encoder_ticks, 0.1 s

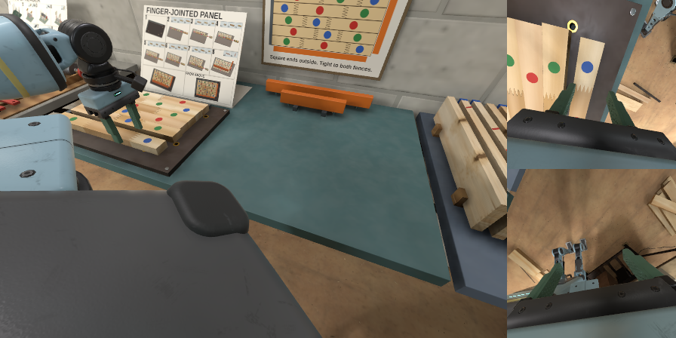R joints 39 130 33 119 144 -98 43, 306 -306 1158, 0 0 -100, 0 -100 0, 110. L joints 112 130 -78 111 97 -92 -74, 168 652 917, 0 1 -100, -83 -56 0, 58. Torso joints 339. Base. Head 57 44. Camera 181 69 1244, 39 61 -69, 84 -54 0
2489,3525,2418,3401,3691,931,2535,110,3326,3531,1162,3312,3150,998,1204,58,339,0,0,2048,2698,2547

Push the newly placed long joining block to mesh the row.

2489,3525,2418,3401,3691,931,2535,110,3349,3584,1139,3252,3136,987,1089,58,339,0,0,2048,2698,2547
